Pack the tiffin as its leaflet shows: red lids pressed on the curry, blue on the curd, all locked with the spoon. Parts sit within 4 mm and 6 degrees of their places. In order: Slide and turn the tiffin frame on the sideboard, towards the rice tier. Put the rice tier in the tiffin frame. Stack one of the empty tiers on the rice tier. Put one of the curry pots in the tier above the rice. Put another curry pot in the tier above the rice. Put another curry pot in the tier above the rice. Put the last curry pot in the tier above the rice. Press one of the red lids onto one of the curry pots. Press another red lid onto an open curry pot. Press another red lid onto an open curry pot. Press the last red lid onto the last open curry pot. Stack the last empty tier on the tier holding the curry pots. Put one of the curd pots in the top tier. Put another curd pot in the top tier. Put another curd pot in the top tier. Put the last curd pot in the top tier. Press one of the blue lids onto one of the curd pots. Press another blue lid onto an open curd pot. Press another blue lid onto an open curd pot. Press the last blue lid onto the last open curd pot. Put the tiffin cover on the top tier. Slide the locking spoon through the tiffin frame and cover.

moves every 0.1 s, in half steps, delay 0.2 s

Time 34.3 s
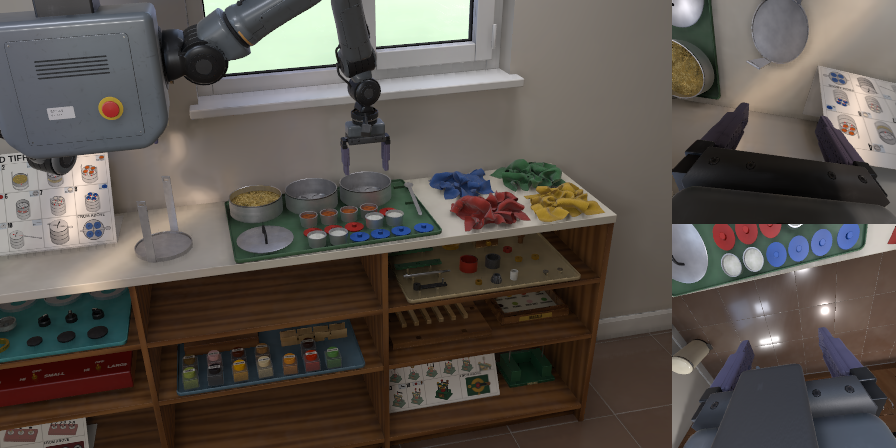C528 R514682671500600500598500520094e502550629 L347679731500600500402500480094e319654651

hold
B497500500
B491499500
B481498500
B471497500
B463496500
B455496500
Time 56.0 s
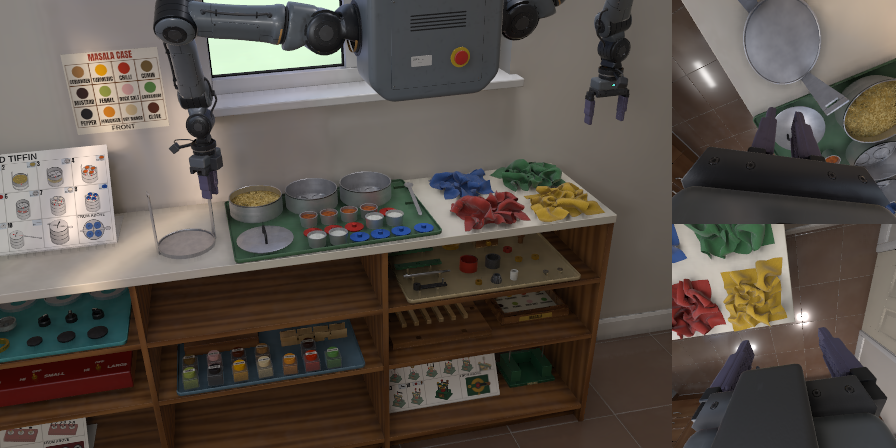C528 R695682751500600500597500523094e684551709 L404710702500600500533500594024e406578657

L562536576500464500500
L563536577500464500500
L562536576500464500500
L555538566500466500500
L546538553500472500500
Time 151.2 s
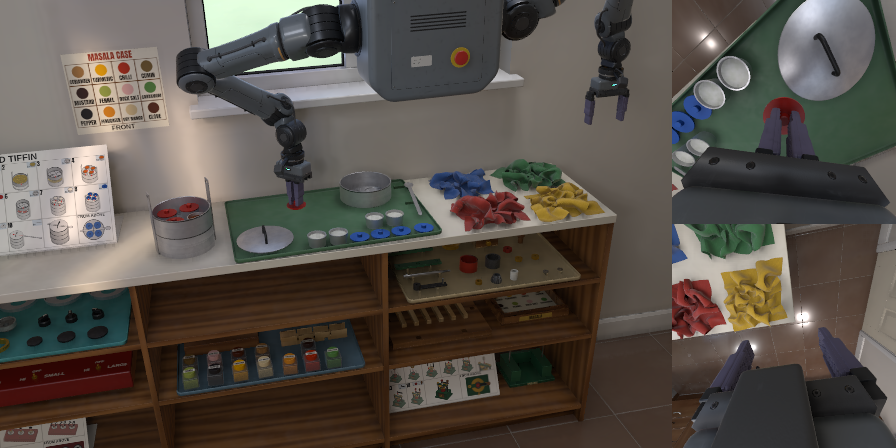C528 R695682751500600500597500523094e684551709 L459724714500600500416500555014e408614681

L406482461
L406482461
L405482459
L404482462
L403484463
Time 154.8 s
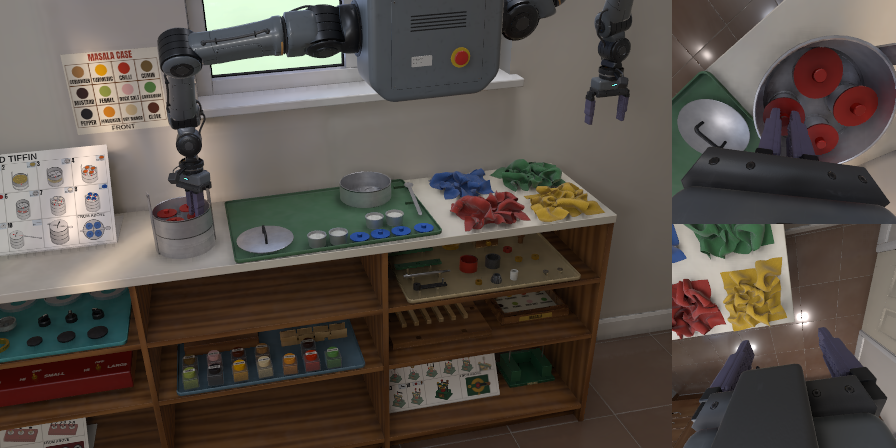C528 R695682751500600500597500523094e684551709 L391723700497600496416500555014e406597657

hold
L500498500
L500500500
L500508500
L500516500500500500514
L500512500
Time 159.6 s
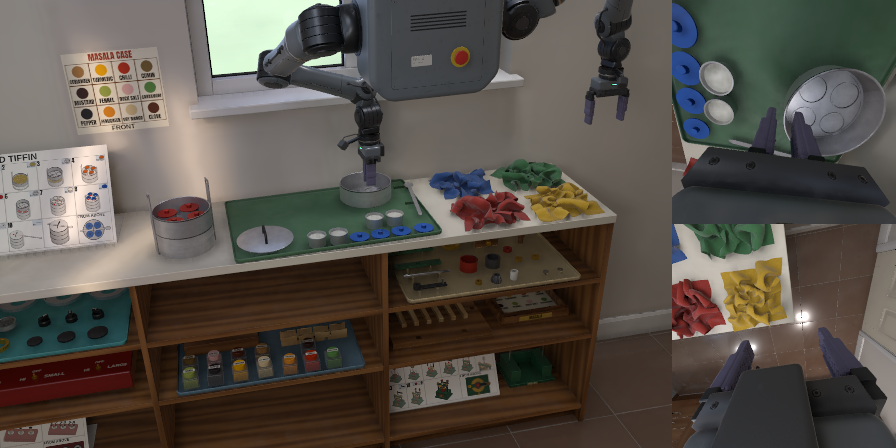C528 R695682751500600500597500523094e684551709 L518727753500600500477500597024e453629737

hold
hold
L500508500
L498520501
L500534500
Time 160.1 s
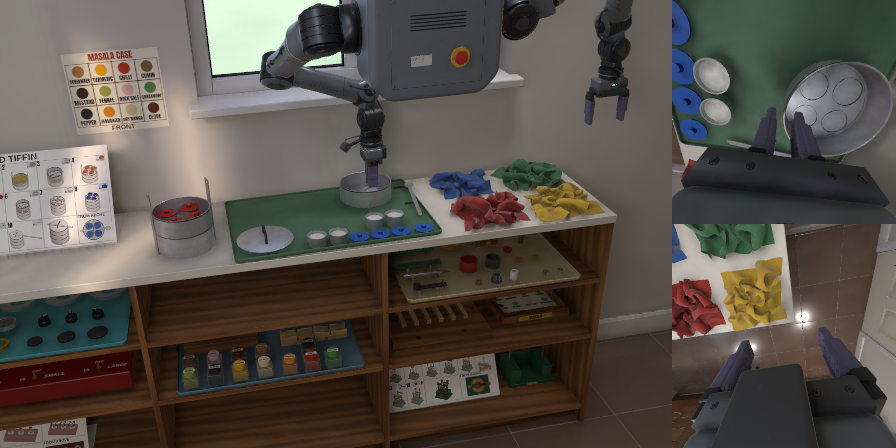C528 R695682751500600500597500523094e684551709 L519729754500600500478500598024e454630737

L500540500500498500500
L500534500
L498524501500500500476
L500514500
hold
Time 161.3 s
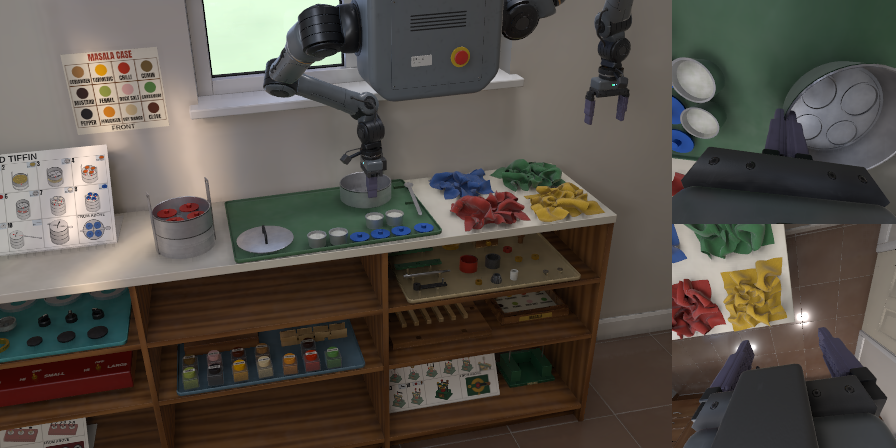C528 R695682751500600500597500523094e684551709 L519739754500600500477500597004e457635735

L490458490503500500500
L479450478503498500500
L458458462500496500500
L440468446500496500500e432478468
L430476433500494500500e425478456
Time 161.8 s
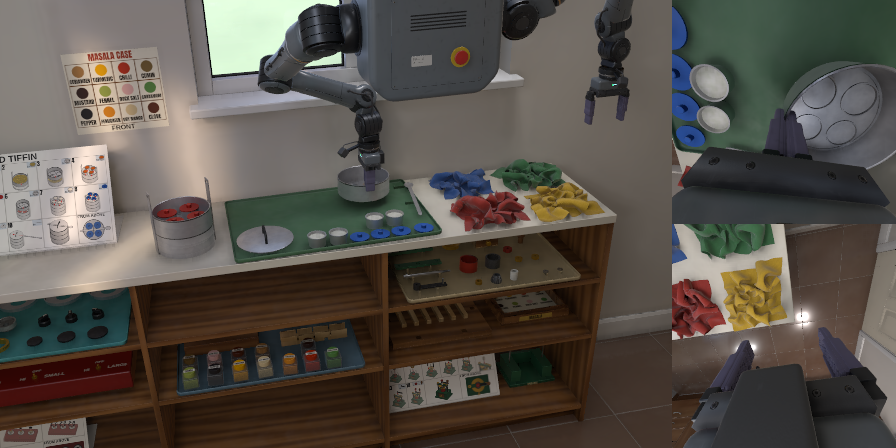C528 R695682751500600500597500523094e684551709 L517731751500600501477499597004e451632734

L427478430500494500500e424478446
L427478430500494500500e426476439
L427478433501494502500
L426478432500494500500
L427478430500494500500
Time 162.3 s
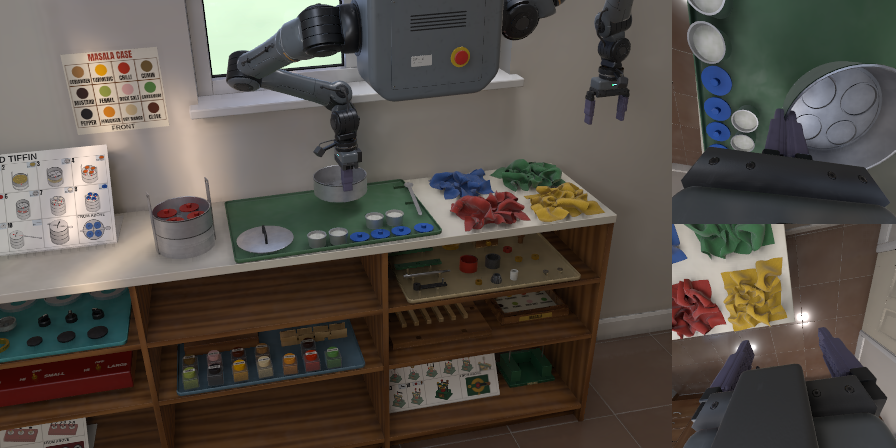C528 R695682751500600500597500523094e684551709 L498723734500600500471500596004e431625721

L426478432500494500500
L427478433500494500500
L427478430500494500500
L427478430501492502500
L427478430501492502500
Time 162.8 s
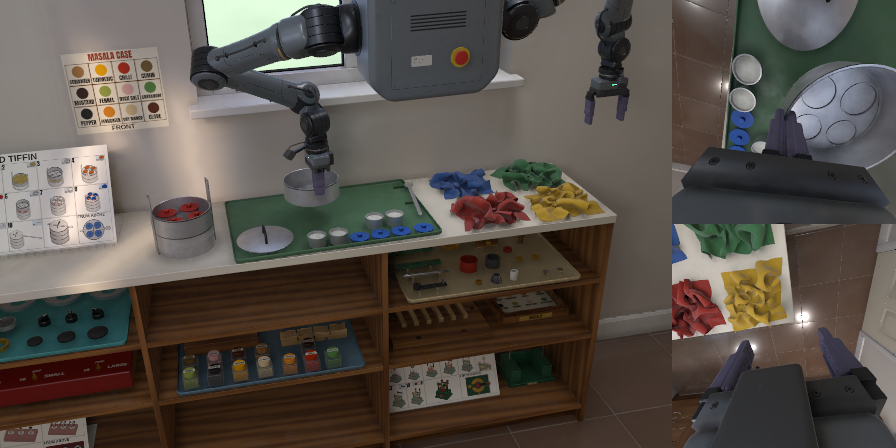C528 R695682751500600500597500523094e684551709 L477717715500600500466500594004e412616695

L426478432500494500500
L426478432500494500500
L427478433501494502500
L429478432501494502500
L427478430500492500500e536436383
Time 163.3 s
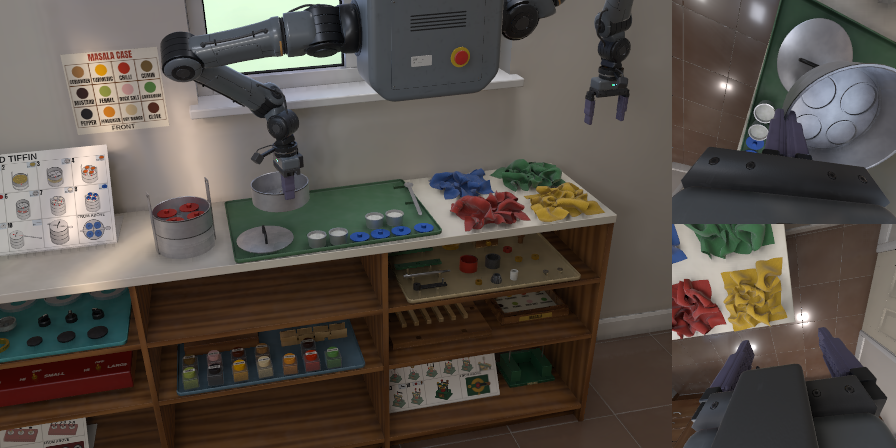C528 R695682751500600500597500523094e684551709 L457711696500600500460500592004e406599659

L424478433501492502500
L422482437501494502500
L416486439501494502500
L413490445501492502500
L411494451501492502500e529474466
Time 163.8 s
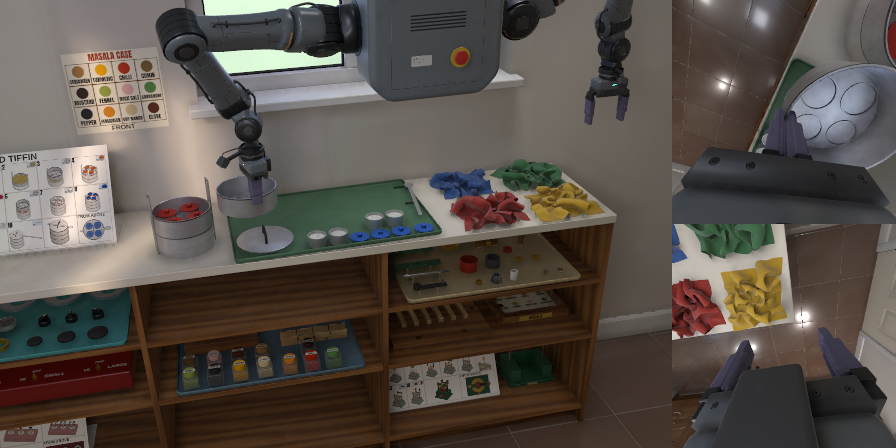C528 R695682751500600500597500523094e684551709 L436706677500600501455499589004e416581629

L407498462498494501500e516490479
L404502483498496501500e498504501
L404504509501496502500e486514517
L419506533e477522529
L439506545e474526534
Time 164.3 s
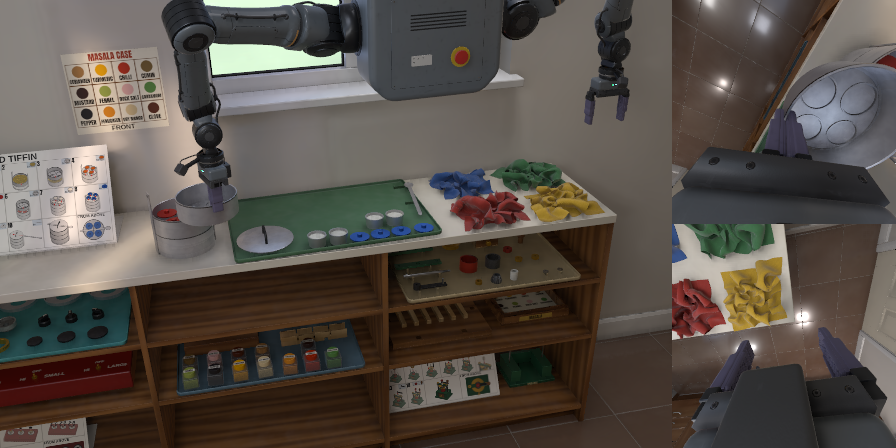C528 R695682751500600500597500523094e684550709 L411705666500600500450500586004e421575622

L461504537e482518525
L476500525e488512520
L489500512e495508509
hold
hold
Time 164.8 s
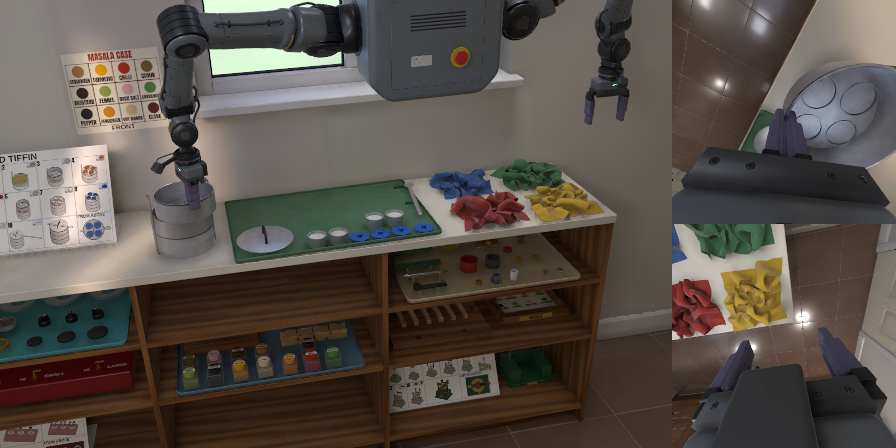C528 R695682751500600500597500523094e684551709 L396706675500600500449500586004e416580629

hold
L495500507
L491502515
L485506525
L480508532
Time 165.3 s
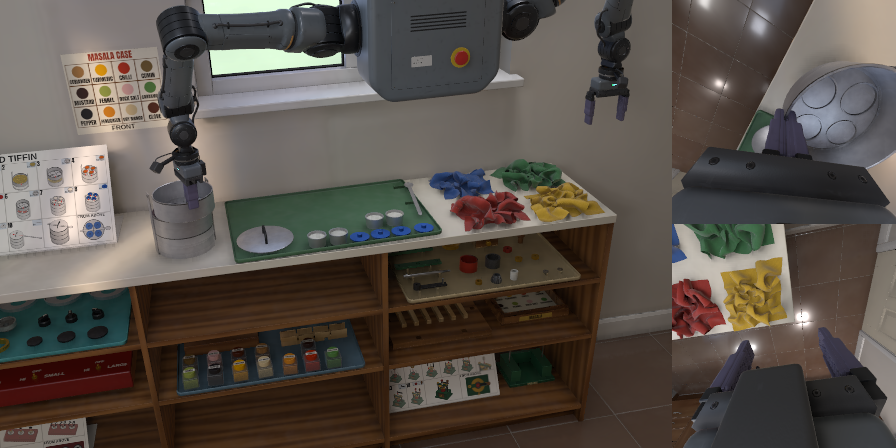C528 R695682751500600500597500523094e684551709 L395706676499600500449499586004e415581630

L480506532
L484502528
L487504521
L490506516
L496508508
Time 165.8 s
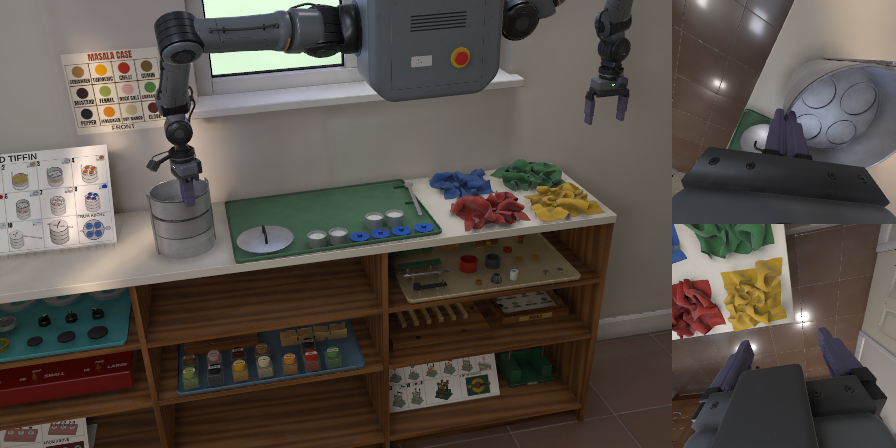C528 R695682751500600500597500523094e684551709 L390708684499600500449499586004e412584636

L498510501500500500516
L499508498
hold
hold
hold
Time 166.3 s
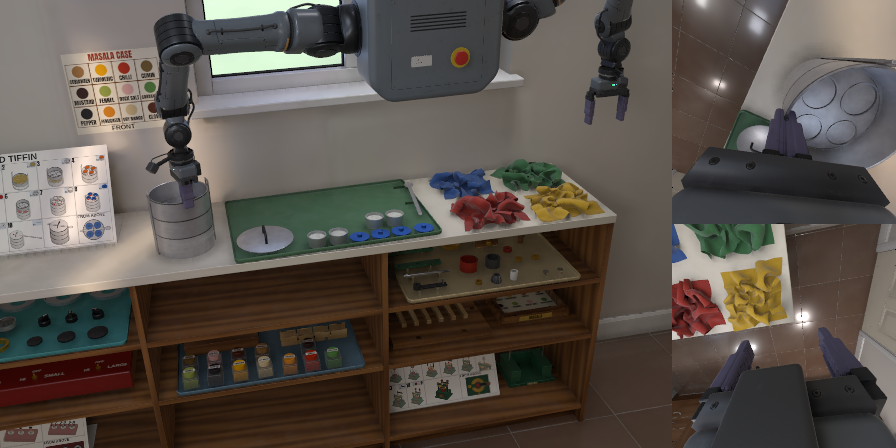C528 R695682751500600500597500523094e684551709 L389710685500600500449500586008e410586639

hold
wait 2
L500490500
L501474502
L504456502
L509444505500502500500
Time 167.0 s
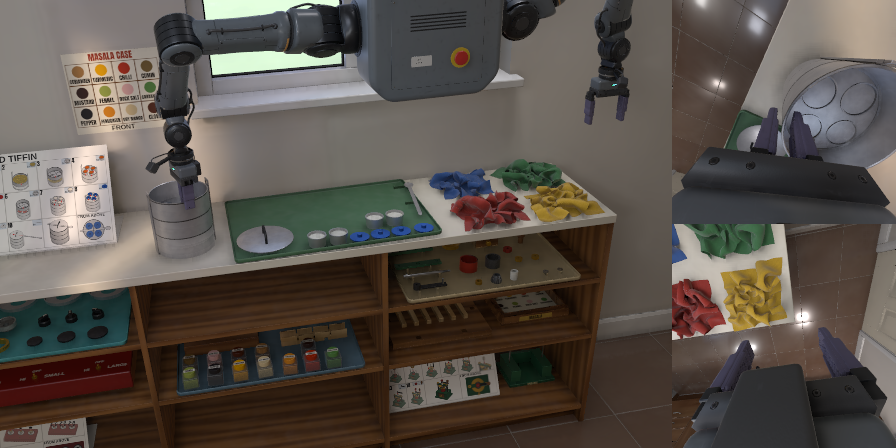C528 R695682751500600500597500523094e684551709 L389710685499600501449499586020e411586638

L528454516500506500500e511490478
L550472529499512498500e504504492
L571490543499518498500
L585502547500522500540
L593512540500522500540
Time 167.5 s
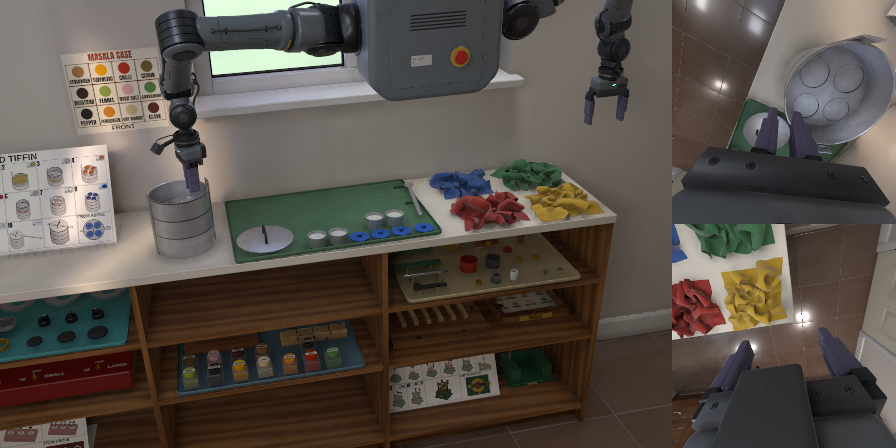C528 R695682751500600500597500523094e684551709 L396698689499600500453499588020e413583633

L597522529500524500540
L596534517500524500540
L595544505499522498540
L592548499499522498530
L593550496502524499500
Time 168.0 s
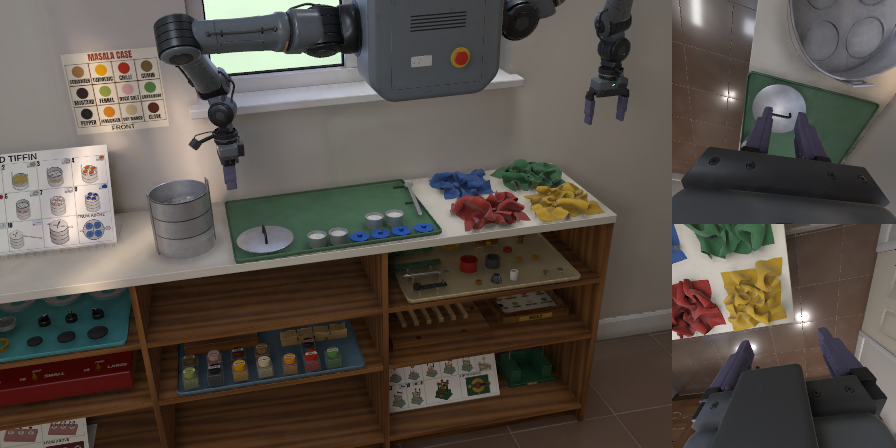C528 R695682751500600500597500523094e684551709 L421703698499600500474499596040e410587641

L591550495502524499500
L591550495500524500500
L591550495500524500500
L593550494500524500500e498562574
L591550495500522500500
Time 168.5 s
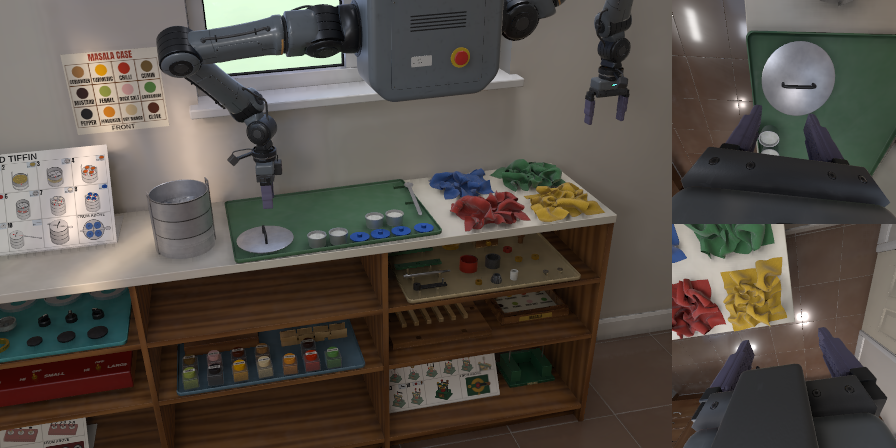C528 R695682751500600500597500523094e684551709 L447717697500600500496500600060e406598656

L588548497500522500500
L581548495499520498500
L564546496499518498500
L540538498500514500500
L520526499502508499500
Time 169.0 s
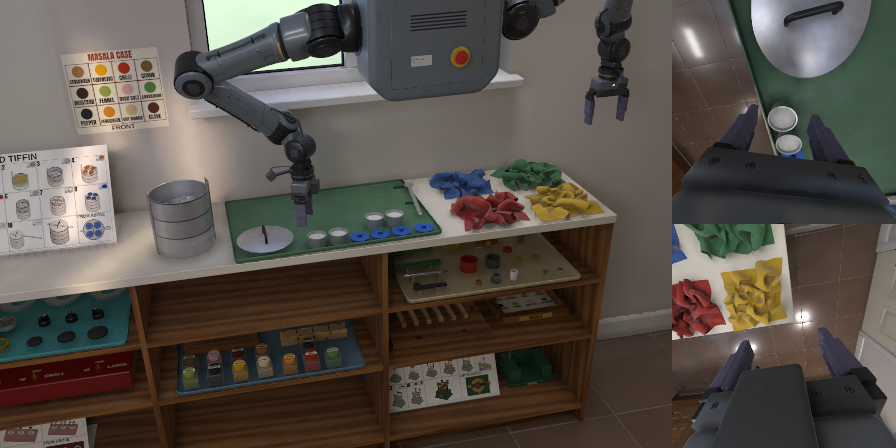C528 R695682751500600500597500523094e684551709 L472730696500600500517500598070e409617677

L506512498
hold
L498500501
hold
hold
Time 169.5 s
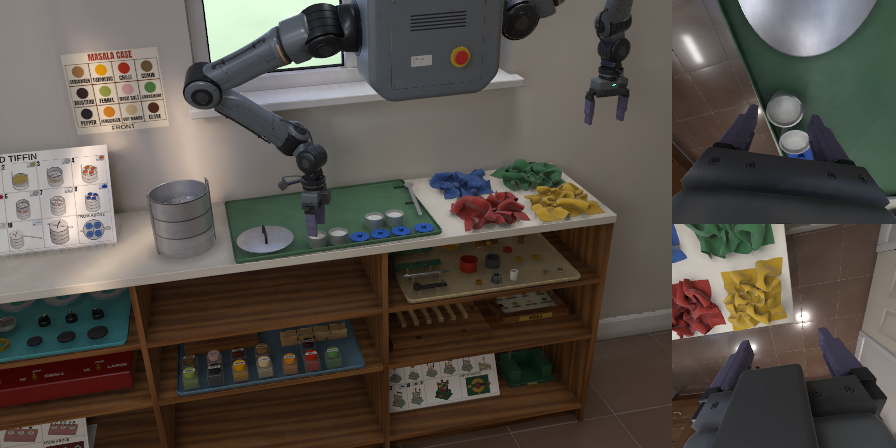C528 R695682751500600500597500523094e684551709 L477737695500600500524500597070e412624681

hold
hold
L500500503
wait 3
L499506498
L500516500
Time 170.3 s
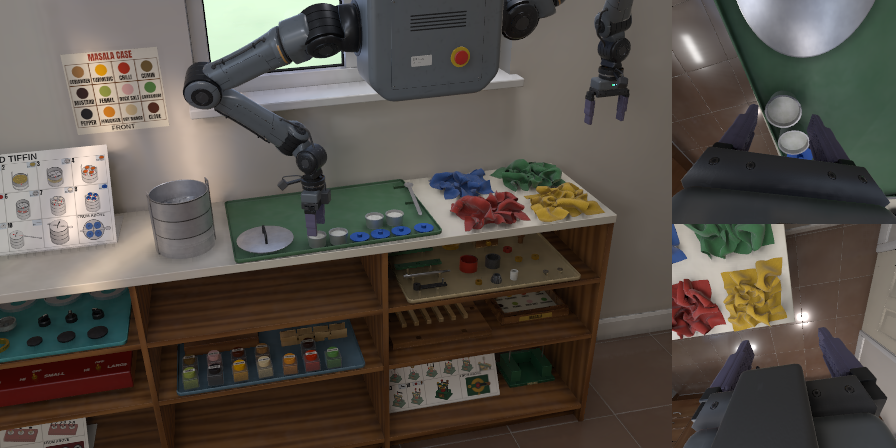C528 R695682751500600500597500523094e684551709 L477737696501600500524500597070e412624681

L502526499
L502532499e511516517
L500530500e510514515
L500520500500500500475
L500510497
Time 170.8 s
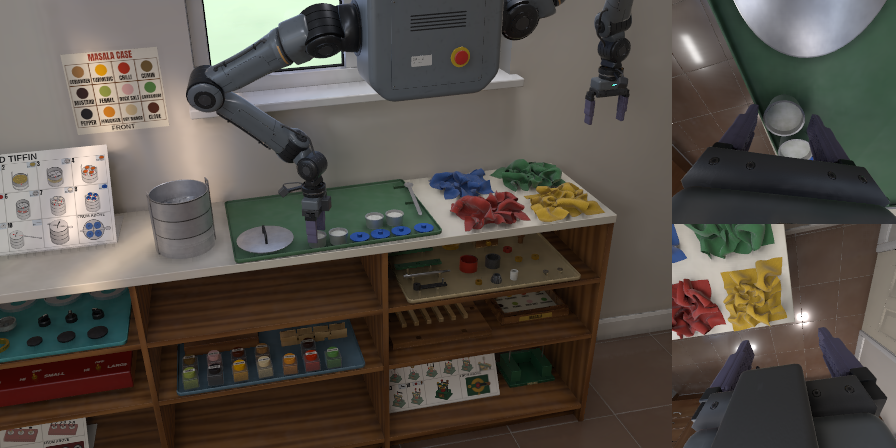C528 R695682751500600500597500523094e684551709 L477743695500600500524500597070e414626683

L499504498
hold
L500500500
hold
hold
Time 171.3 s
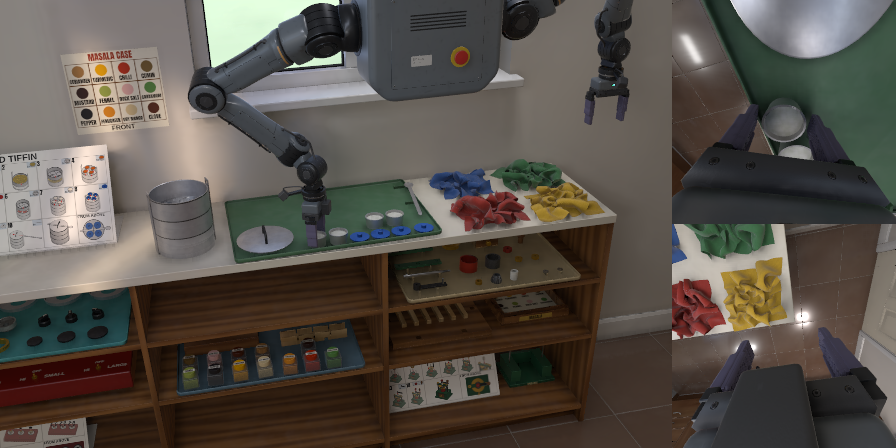C528 R695682751500600500597500523094e684551709 L477745695500600500524500597069e414628684

hold
hold
L500488500
L497474500
L484452503
L468436503
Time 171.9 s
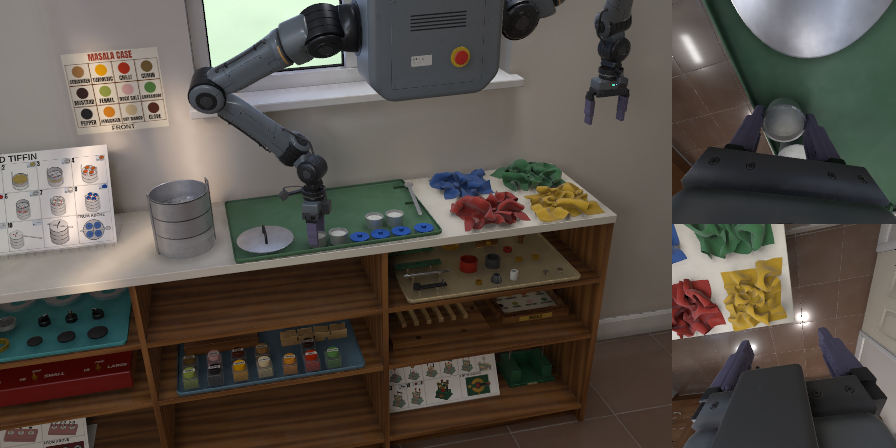C528 R695682751500600500597500523094e684551709 L477744695500600500524500597055e414627684

L443434506
L423438507
L413440507
L411442508
L412442510
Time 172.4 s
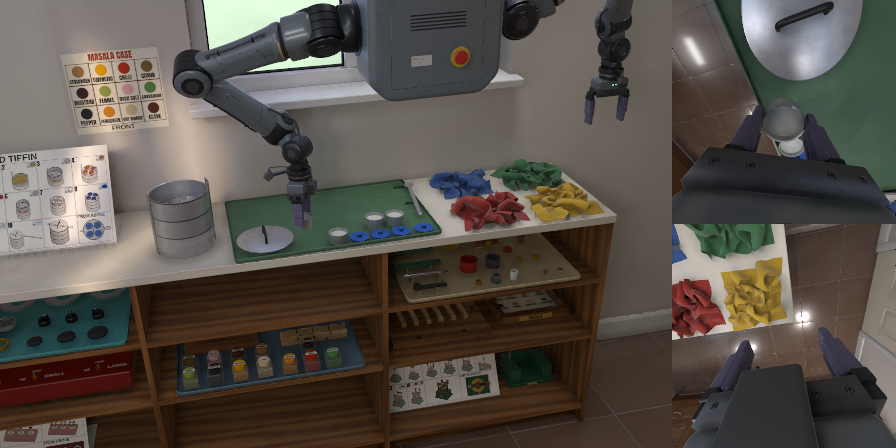C528 R695682751500600500597500523094e684551709 L465728697500600500524500597055e407612672

L411442508
L411442508
L411442508
L411442508
L411444508e513476453
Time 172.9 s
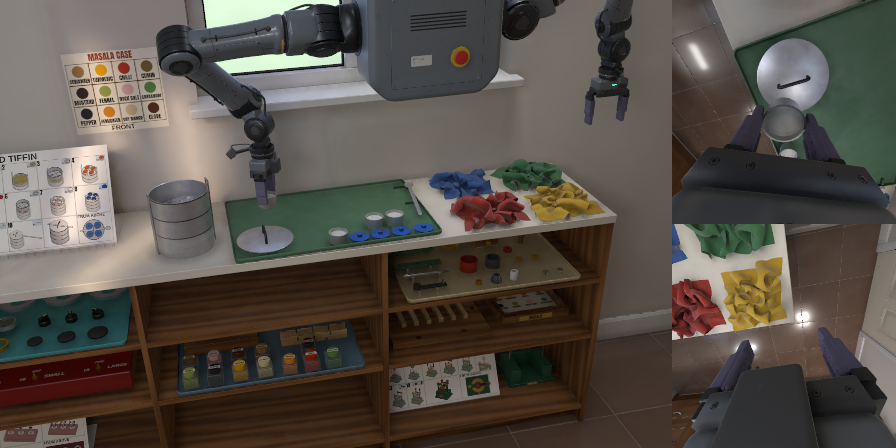C528 R695682751500600500597500523094e684551709 L441711699501600500524500597055e406594652

L408450508e514484460
L404456509e509490477
L400468510e504494489
L398480511e498502504
L395490511
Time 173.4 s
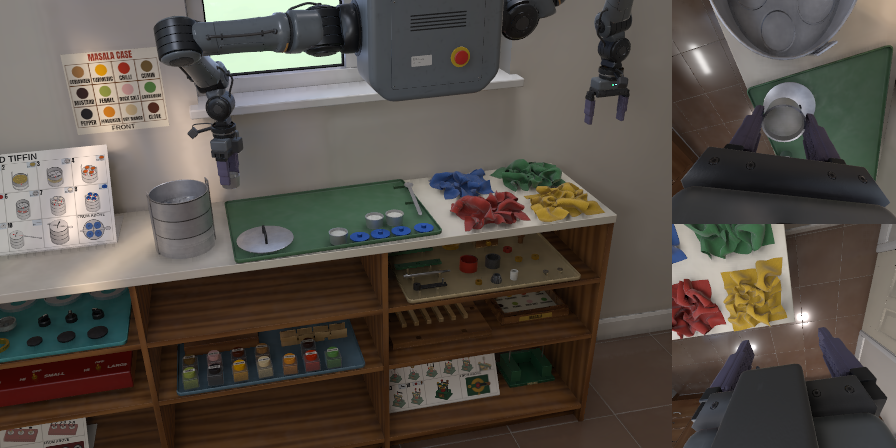C528 R695682751500600500597500523094e684550709 L415697701501600500524500597055e410587640

L394498509
L394502509
L397506510
L405514508
L421518508
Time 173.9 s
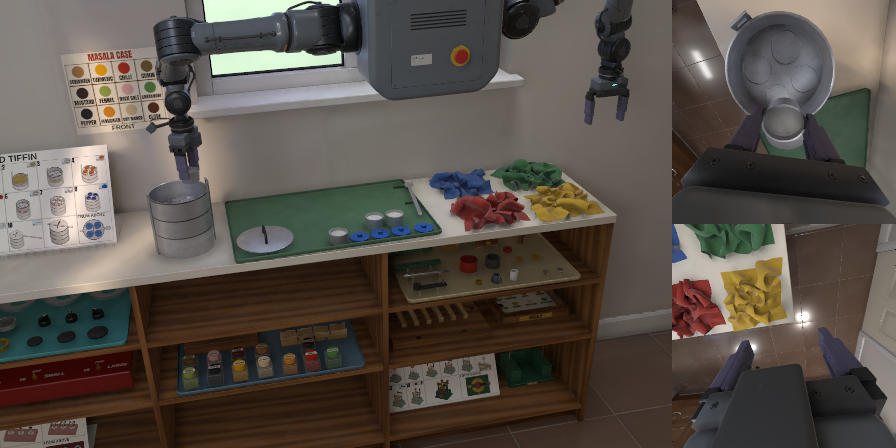C528 R695682751500600500597500523094e684550709 L386694704501600500524500597055e408588645

L445518506
L468516503
L486510501
hold
hold
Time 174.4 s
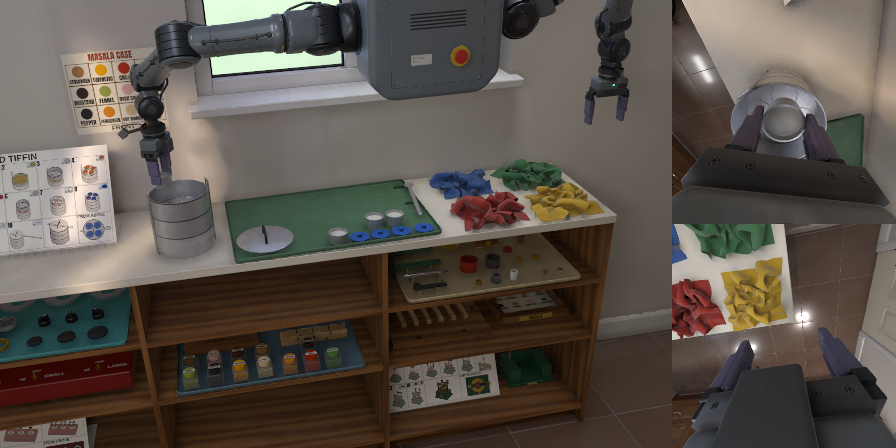C528 R695682751500600500597500523094e684550709 L367699706501600500524500597055e406593655

hold
L500510500
L500522500
L502540499
L502554499
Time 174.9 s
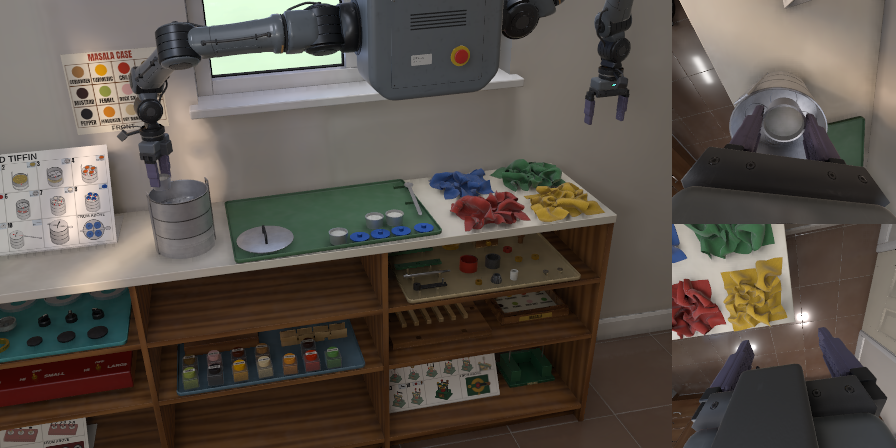C528 R695682751500600500597500523094e684550709 L367701706500600500524500597055e406593656

L501554502
L500544500
L499530498
L500518500500500500510
L500508500500500500508
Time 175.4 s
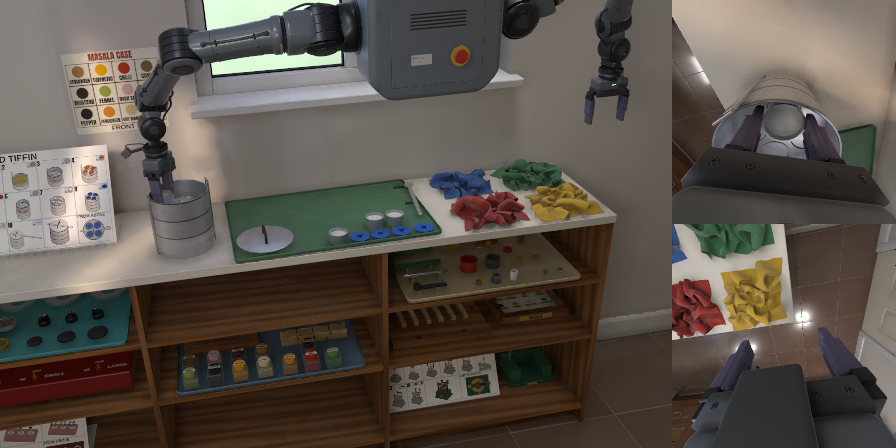C528 R695682751500600500597500523094e684550709 L367714706501600500524500597055e405597662

L498504501
hold
hold
hold
hold
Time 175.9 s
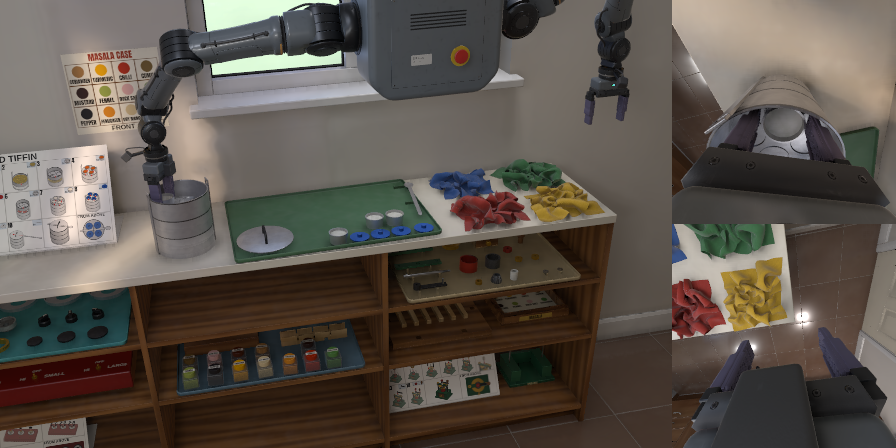C528 R695682751500600500597500523094e684550709 L367716706501600500524500597063e405599663

hold
L500488500
L500470500
L499446498
L503430497
L515434490
L532450479
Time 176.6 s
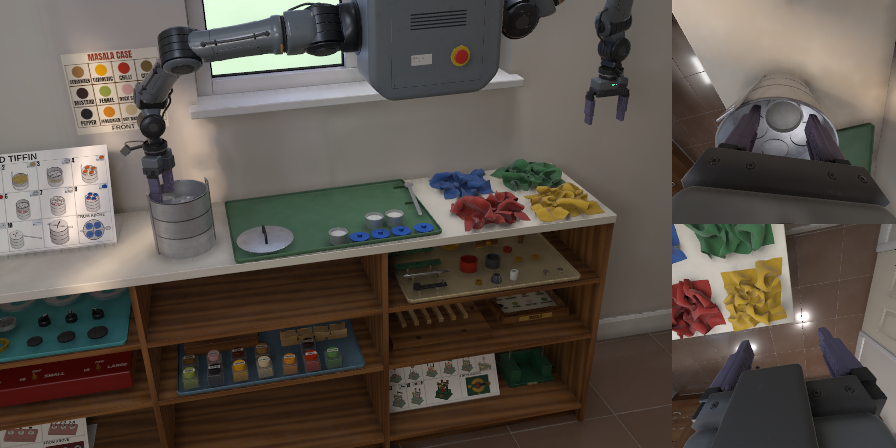C528 R695682751500600500597500523094e684550709 L367709706500600500524500597063e405596660

L555474463e513474437
L576492451e518478428
L589502448
L595508455500500500507
L601518469
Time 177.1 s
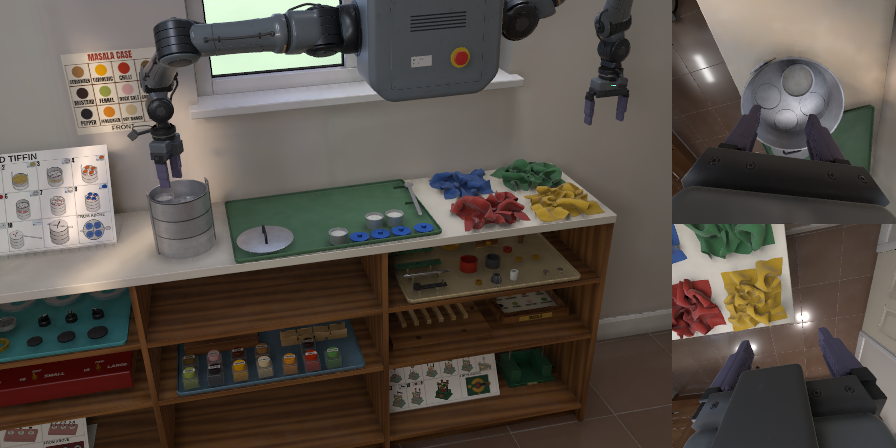C528 R694682751500600500597500523094e684551709 L379698698500600500524500597063e409588644

L605526486
L604532500
L602534507
L601536510
L603536509
